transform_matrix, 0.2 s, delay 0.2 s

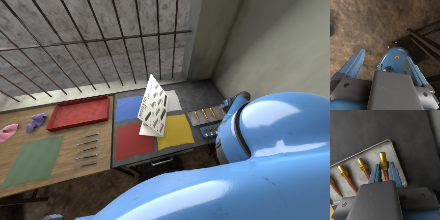R 407 -718 904, 33 -1 -94, -39 -91 -13, 21. L 180 550 883, 0 0 -100, 71 -71 0, 94. Base. Head -25 54. Camera 97 -30 1661, 53 -24 -81, -41 -91 0
right matrix: 0.858 -0.393 0.331 0.407 -0.412 -0.911 -0.013 -0.718 0.306 -0.126 -0.944 0.904; gripper: 0.021
left matrix: 0.708 0.707 -0.003 0.180 0.707 -0.708 -0.002 0.550 -0.003 -0.001 -1.000 0.883; gripper: 0.094
base: 0.000 0.000 0.000
head: -0.428 0.947

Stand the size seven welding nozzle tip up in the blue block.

right matrix: 0.690 -0.588 0.422 0.399 -0.654 -0.756 0.016 -0.713 0.309 -0.287 -0.907 0.930; gripper: 0.000
left matrix: 0.708 0.707 -0.003 0.180 0.707 -0.708 -0.002 0.550 -0.004 -0.001 -1.000 0.883
